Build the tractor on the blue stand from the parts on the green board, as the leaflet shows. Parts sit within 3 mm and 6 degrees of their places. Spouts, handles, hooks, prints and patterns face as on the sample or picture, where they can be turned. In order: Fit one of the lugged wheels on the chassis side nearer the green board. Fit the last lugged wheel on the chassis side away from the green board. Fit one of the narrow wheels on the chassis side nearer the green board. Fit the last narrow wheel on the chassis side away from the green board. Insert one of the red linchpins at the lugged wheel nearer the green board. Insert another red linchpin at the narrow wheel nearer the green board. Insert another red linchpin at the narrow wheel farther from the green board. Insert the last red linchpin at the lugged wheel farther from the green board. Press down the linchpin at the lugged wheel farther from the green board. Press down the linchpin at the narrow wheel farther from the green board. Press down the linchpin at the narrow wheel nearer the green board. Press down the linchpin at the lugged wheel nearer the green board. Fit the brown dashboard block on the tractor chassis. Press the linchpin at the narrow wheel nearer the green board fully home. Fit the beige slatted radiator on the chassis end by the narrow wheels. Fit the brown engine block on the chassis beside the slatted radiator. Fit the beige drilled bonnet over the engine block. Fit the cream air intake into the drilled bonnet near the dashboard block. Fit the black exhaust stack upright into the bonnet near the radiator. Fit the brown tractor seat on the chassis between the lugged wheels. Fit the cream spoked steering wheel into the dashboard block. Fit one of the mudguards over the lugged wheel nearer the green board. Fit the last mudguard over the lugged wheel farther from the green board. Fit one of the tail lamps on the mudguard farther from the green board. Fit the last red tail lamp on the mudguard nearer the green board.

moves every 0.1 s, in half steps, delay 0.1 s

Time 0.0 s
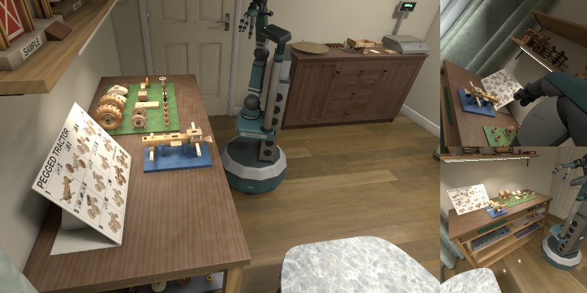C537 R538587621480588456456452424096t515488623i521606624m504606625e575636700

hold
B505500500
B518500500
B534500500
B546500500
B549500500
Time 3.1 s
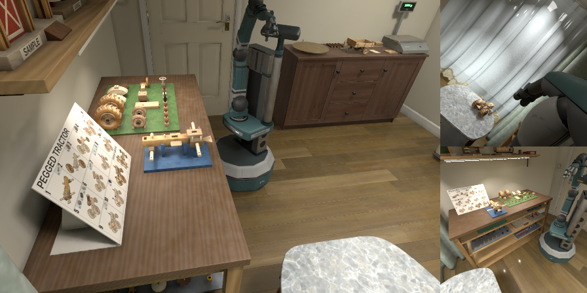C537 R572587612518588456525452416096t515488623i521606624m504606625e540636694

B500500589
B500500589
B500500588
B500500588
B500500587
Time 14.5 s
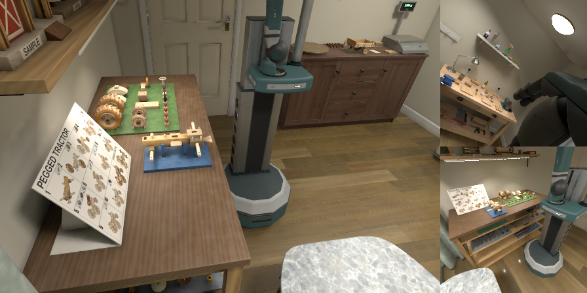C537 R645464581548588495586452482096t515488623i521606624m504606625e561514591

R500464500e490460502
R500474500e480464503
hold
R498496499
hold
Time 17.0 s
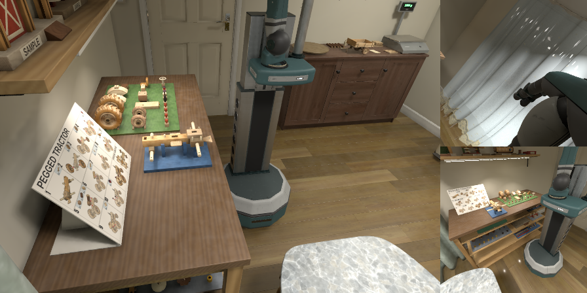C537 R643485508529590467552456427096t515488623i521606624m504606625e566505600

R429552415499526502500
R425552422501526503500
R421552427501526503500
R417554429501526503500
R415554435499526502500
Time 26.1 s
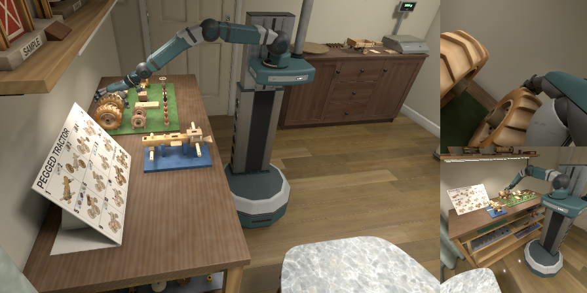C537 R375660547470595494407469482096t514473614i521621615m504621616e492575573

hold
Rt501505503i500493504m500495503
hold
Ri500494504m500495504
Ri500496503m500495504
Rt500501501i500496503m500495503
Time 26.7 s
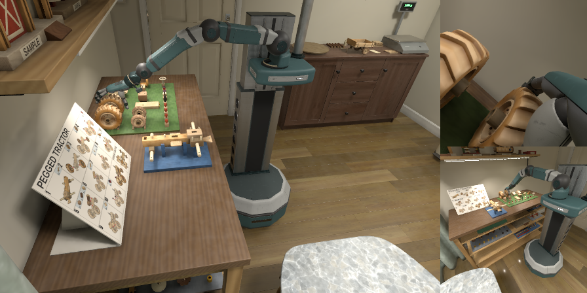C537 R375660546470595494407469482096t515478617i521614619m504616620e492575573

R500500500500500500500t500501501i500499500m500494503
Rt500503502m500494503
R502502501t500504502m500499500
Rm500500499
Rt500505503i500501500m500500499
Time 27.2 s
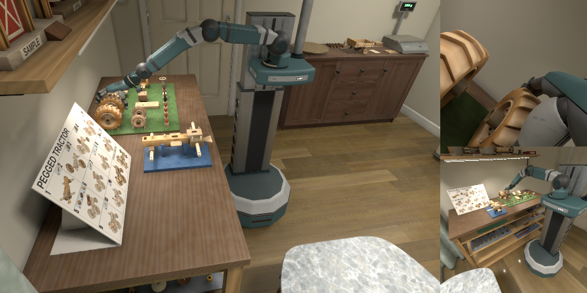C537 R375660546469595494407469482096t515481619i521614619m504613622e492575573

Ri500501500
Rt500505501i500496501m500496501
Rt500518503i500487504m500491502
Rt500531504i500478505m500485502
Rt500535504i499477505m500485502
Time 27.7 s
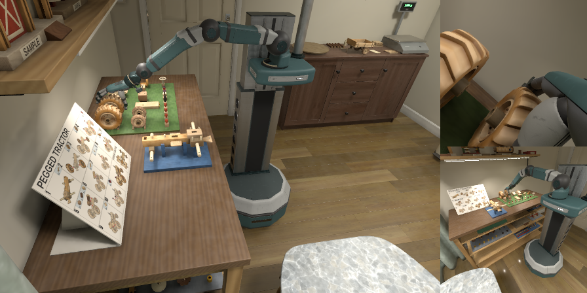C537 R375660547470595494407469482096t515485620i521613620m504613622e492575573

hold
Ri499479505
Rt501534504
R500492500
R500482500
R500468500
R500460500
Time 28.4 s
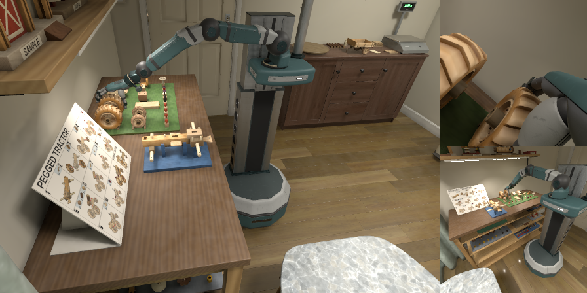C537 R375658546470595494407469482096t515485621i521612620m504612622e492574573

R502456501
R500454500
R500464500
Rt500532503i500477506m500484503
hold
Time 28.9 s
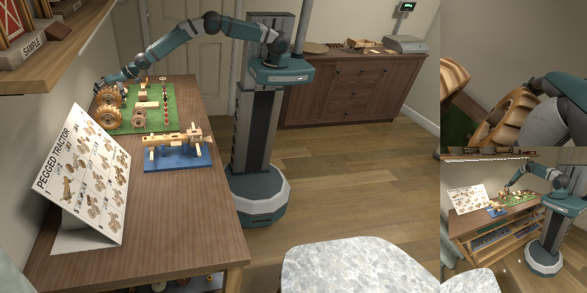C537 R375648546470595494407469482096t516487622i521613619m504613622e494567573

R500498500
hold
hold
R510474498499500497500
R523454494498500495500
R550446486498500487500t499531503m501483503
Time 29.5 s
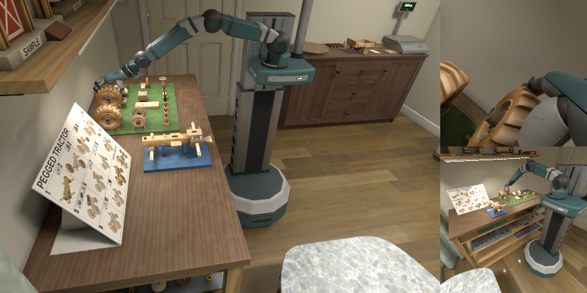C537 R376645546471595494406470482096t516487622i521613620m504613622e494565573

R576456479498500478500
R594470472499500472500
R600486469500498470500
R603496468500500470500
R603498468500500470500
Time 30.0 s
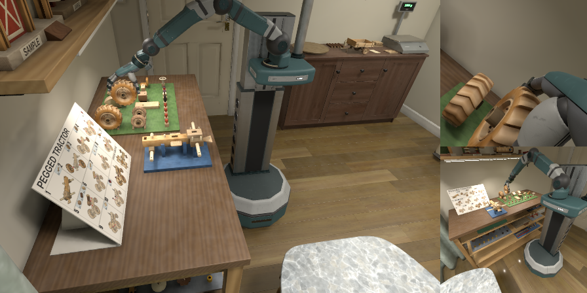C537 R398637540490599493402489482096t516487622i521613620m505613622e503545571

R603500468501500471500
R605500467502498470500
R604500466502498470500t498530503i499476506m500482502
R604498466504498471500
R603500468504498471500
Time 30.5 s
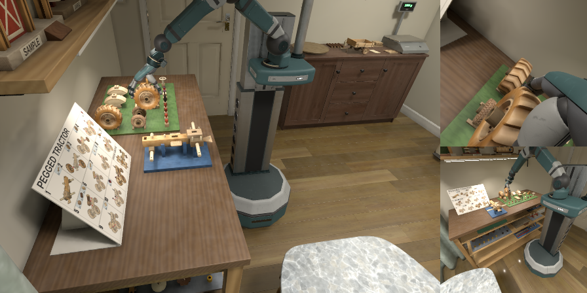C537 R425637532515599494403514482096t516487622i521613620m505613622e513533568

R605500467506498471500
R604502466506498471500
R604502464509496471500
R604502464510496472500
R601504467509496473500
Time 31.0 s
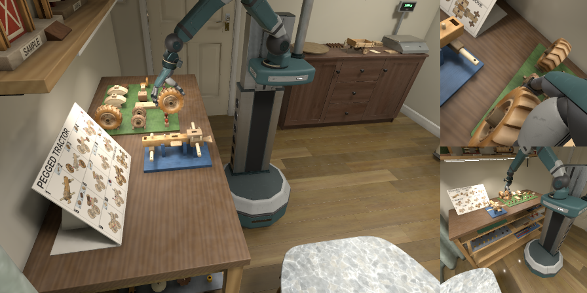C537 R450637525537593500409536481096t515487622i521613620m504613622e522526564

R593514470510494476500
R582528473511494479500t500529503i499475506
R553546480507496486500
R526558489
R508558497501500498500
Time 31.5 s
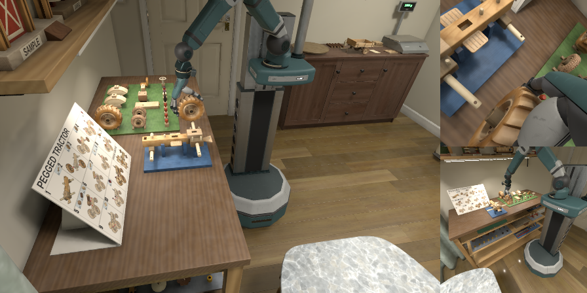C537 R473644519554584509418554481096t515486622i521613620m504613622e525526558

R503552499
R500540500
R500526500500500500500
R500512500
hold
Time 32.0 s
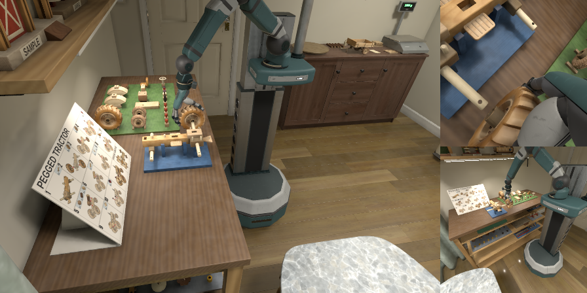C537 R474655518554583509419555482096t516486622i521613620m504613622e521532555

hold
hold
R501498494501502498500
R500498487502502496500
R500498482
R501498485
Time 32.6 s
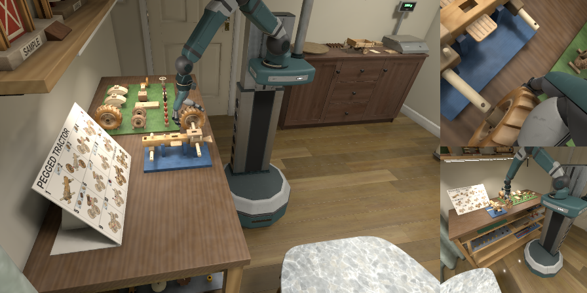C537 R474656516556583510419556483096t516486622i521613620m504613622e520533554

R502498488
R504498488t499528503m500481503
R503498490
hold
hold
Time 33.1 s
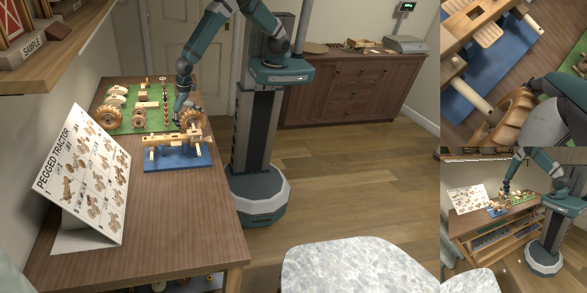C537 R474655513556583510419556483096t515486622i521613620m504613622e520534552

hold
R502498488501500498500
R504498471
R506500458501500498500
R508500455
R509498453
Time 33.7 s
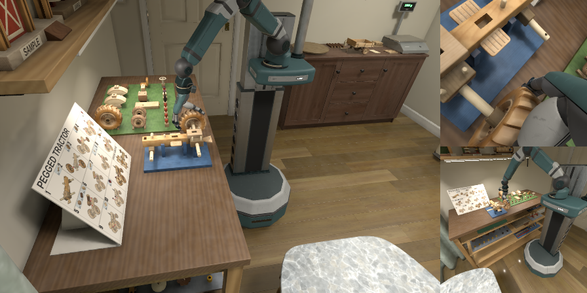C537 R475656508557582510420558483096t515486622i521613620m504613622e521536549

R510498455
R508498463
R505498473500500500500
R503498486t499527503i500474506
hold
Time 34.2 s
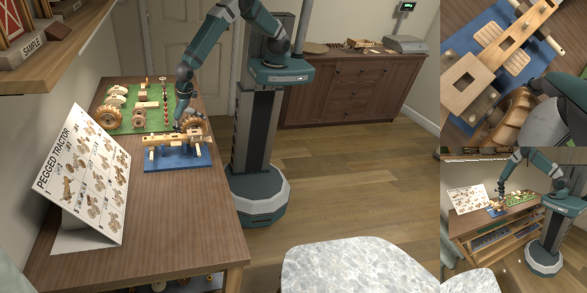C537 R477655498557582510420558483096t515486622i521613620m504613622e522539544

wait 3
R500500500t499513503i500487504m500491502
Rt500501500i500500501m500500501
Rt500498499i500502499m500502499
Rt500496498i500504497m500504497
Rt500493496i500509492m500509492
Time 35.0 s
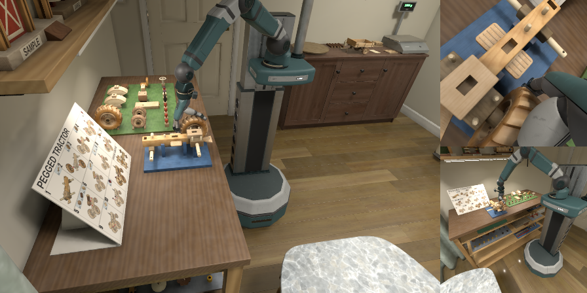C537 R477656497557582510420558483096t515484621i521615619m504614622e522539544

Rt500488492i500510492m500508493
Rt502491494i500505497m500504496
Rt499496497i500499502
R494490499i500497503m500499501
R480470496500502500500t499500500
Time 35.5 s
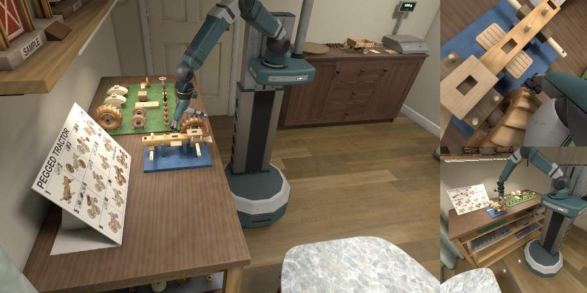C537 R477655497557582510420558483096t516473614i521623613m504622615e522539544

R467454494500504500500i500499500
R462446496500504500500
R456444502499504502500
R445444514495504506500
R431456532491504513500
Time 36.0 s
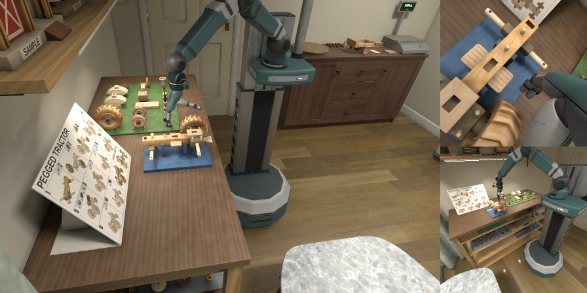C537 R469644497557582508419557485096t515473614i521621615m504621616e521538546

R417476547488504519500
R408492555488504523500
R404498558489504526500
R403498560490504528500
R403498560490502528500
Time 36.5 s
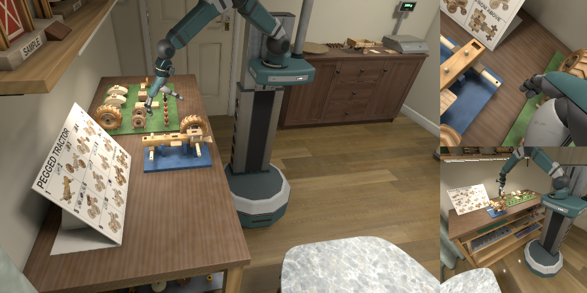C537 R447638508542591498410541484096t515473614i521621614m504621616e517536555

R403498560491502529500
R401500559493502530500
R403500560496502529500
R403500560498500530500
R403502560498500530500
